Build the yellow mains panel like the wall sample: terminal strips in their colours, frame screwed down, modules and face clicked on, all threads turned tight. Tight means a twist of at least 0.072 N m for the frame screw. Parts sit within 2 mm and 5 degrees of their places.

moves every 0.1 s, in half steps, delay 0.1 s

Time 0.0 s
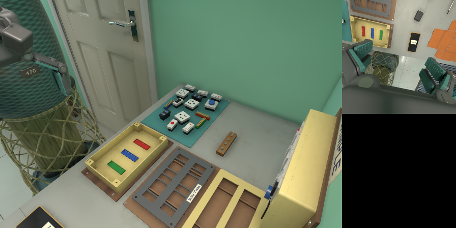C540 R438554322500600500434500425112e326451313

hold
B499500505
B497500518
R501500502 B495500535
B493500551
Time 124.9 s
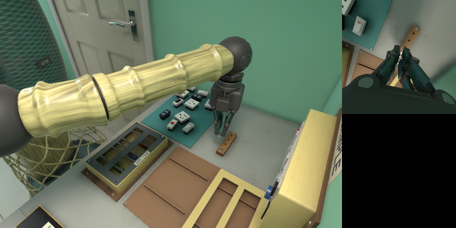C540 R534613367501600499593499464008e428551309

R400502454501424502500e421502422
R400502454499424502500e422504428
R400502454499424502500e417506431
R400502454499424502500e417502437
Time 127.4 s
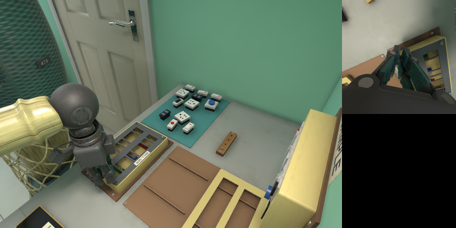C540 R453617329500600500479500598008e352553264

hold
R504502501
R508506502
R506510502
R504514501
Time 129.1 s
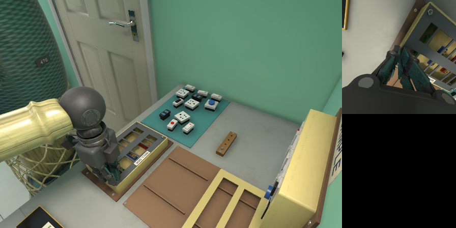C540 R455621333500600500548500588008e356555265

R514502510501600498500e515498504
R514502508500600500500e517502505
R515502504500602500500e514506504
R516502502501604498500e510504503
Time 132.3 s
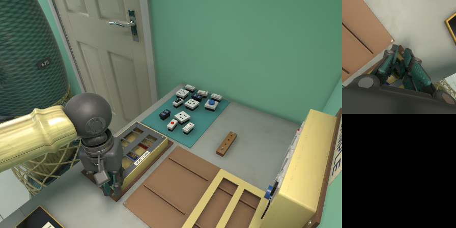C540 R459621326500600497400500492016e357558265

R514502510500396500500e512502503
R512498509500396500500e510498503
R508500510500396500500e508500502
R507498514500396500500e508498502
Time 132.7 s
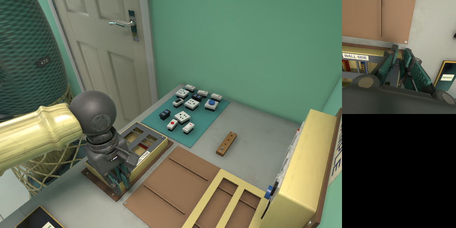C540 R462621328502600498435500424016e359558265

R504502517500396500500e510496503
R502500517500396500500e508496502
R498498516500396500500e504500501
R496496515500396500500e502500501
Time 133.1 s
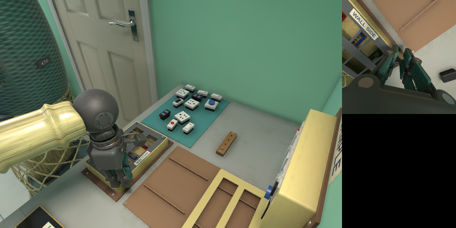C540 R463621330502600500497500400016e361557266

R492500514500396500500e500498500
R491500512500396500500e498496499
R489500510500396500500e496500499
R487500509500396500500e496498499
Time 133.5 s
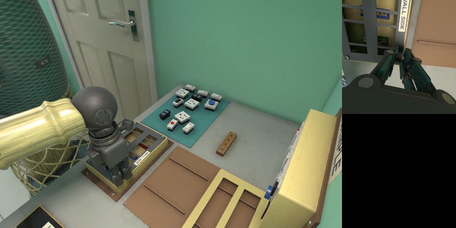C540 R462621333502600501568500427016e361557266

R484500506500396500500e492496498
R485498502500396500500e490498497
R484500500499398502500e492500498
R485500496499398502500e492496498
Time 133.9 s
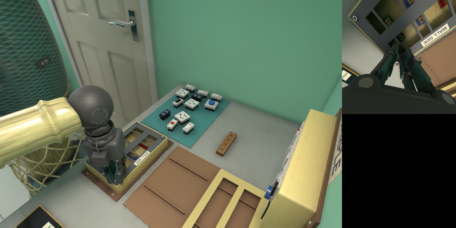C540 R458621335501600502600499506016e359556265

R487500495500400500500e488496497
R490500491502400501500e488502497
R490500489500400500500e490498497
R492502490499400502500e494498498
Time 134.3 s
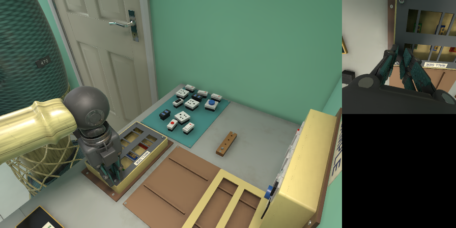C540 R456621334499600502575500566016e357556265

R495500488500402500500e492496498
R499500487500410500500e494494498
R499502489500424500500e494498498
R500500494500458500484e496500499
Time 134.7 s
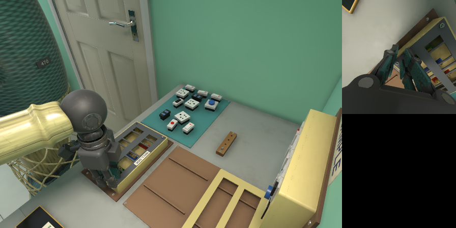C540 R454622330498600500504500600016e356555264

R499500502500508500500
R499498510500554500500
R503498513498582499500
R505498514498596499500
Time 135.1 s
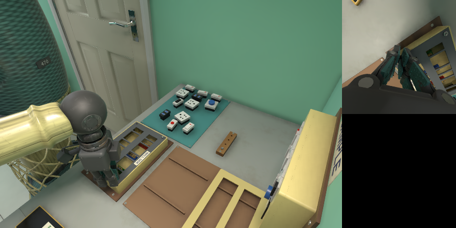C540 R454622331498600500503500600008e355555264

R507498514500600500500
R509498513500600500500
R512498511500600500500
R513498507500600500500
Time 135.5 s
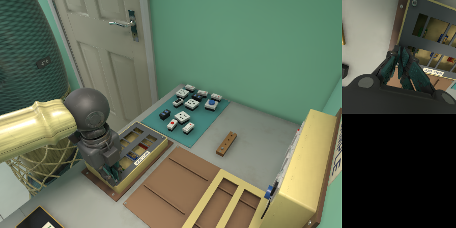C540 R455622333498600502569500572008e358552265

R515498506500600500500
R516498502500600500500
R516498500499602498500
R515498498498604499500
